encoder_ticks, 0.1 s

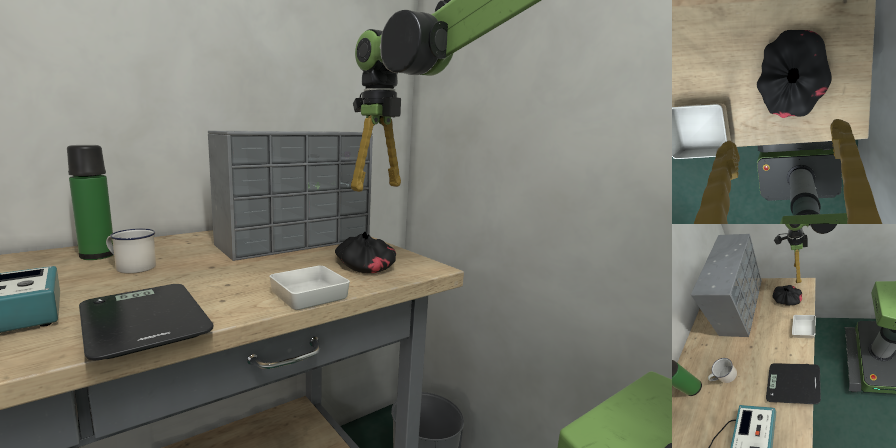R joints 86 12 109 0 90 -5, 91 -635 1100, -1 0 -100, -99 -15 1, 96. Torso joints 186. Camera 617 51 1211, -51 -83 -23, -85 53 1
3028,2179,3284,2052,3071,1997,96,186

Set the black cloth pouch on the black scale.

3036,2206,3301,2050,3066,2171,96,186
